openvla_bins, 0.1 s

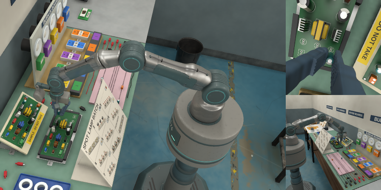R -431 88 1827, -15 67 73, -98 -20 -2, 12. Base. Camera 1523, 15 -67 -73

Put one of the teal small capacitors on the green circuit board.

127 132 133 128 129 129 26 128 128 128
